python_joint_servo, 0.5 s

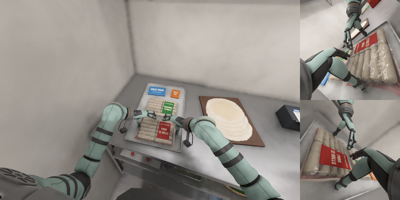R joints 36 17 -40 91 61 -57 2, 476 55 893, 15 27 -95, 46 83 31, 81, tips 13 -11 103, 18 88 104, 3 90 106. L joints 11 13 4 106 77 -87 -18, 463 179 892, 20 -23 -95, -62 72 -31, 81, tips 13 11 103, 18 -89 104, 3 -90 105. Torso joints 309. Base. Head 19 41. Camera 104 28 1441, 67 24 -70, 32 -95 -2
right.servo_j([0.624, 0.296, -0.698, 1.596, 1.059, -0.990, 0.026])
right.gripper.move(0.081)
right.move_thumb(0.013, -0.011, 0.103)
right.move_index(0.018, 0.088, 0.104)
right.move_middle(0.003, 0.090, 0.106)
left.servo_j([0.200, 0.228, 0.070, 1.852, 1.347, -1.522, -0.314])
left.gripper.move(0.081)
left.move_thumb(0.013, 0.011, 0.103)
left.move_index(0.018, -0.089, 0.104)
left.move_middle(0.003, -0.090, 0.105)
torso.move(0.309)
base.move(0.000, 0.000, 0.000)
head.move(0.331, 0.719)

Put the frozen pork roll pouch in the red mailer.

right.servo_j([0.638, 0.267, -0.703, 1.595, 1.029, -1.010, 0.064])
right.gripper.move(0.077)
right.move_thumb(0.013, -0.009, 0.104)
right.move_index(0.018, 0.090, 0.104)
right.move_middle(0.003, 0.090, 0.105)
left.servo_j([0.209, 0.255, 0.015, 1.870, 1.322, -1.483, -0.266])
left.gripper.move(0.078)
left.move_thumb(0.014, 0.009, 0.104)
left.move_index(0.018, -0.089, 0.105)
head.move(0.328, 0.720)
